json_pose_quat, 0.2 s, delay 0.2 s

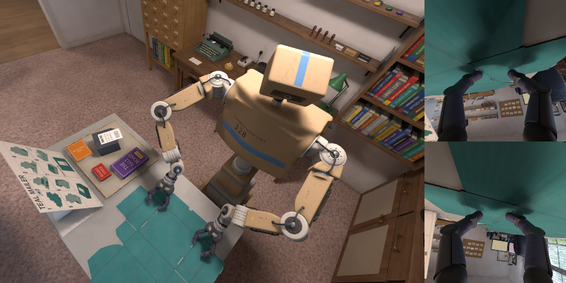R 518 -189 919, 70 7 -71, -24 96 -14, 41, tips 0 -31 146, 0 27 146. L 511 109 919, 70 -6 -71, 22 97 13, 46, tips 0 31 146, 0 -31 147. Base. Camera 677 129 1932, -53 -30 -79, -64 75 15
{"right": {"position": [0.518, -0.189, 0.919], "rotation": [0.379, -0.139, 0.915, -0.019], "gripper": 0.041, "thumb": [0.000, -0.031, 0.146], "index": [0.000, 0.027, 0.146]}, "left": {"position": [0.511, 0.109, 0.919], "rotation": [0.379, 0.126, 0.917, 0.020], "gripper": 0.046, "thumb": [0.000, 0.031, 0.146], "index": [0.000, -0.031, 0.147]}, "base": [0.000, 0.000, 0.000]}

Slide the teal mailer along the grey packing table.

{"right": {"position": [0.455, -0.163, 0.914], "rotation": [0.376, -0.129, 0.917, -0.018], "gripper": 0.051, "index": [0.000, 0.036, 0.148]}, "left": {"position": [0.448, 0.138, 0.912], "rotation": [0.374, 0.121, 0.919, 0.021], "gripper": 0.047, "index": [0.000, -0.033, 0.147]}}
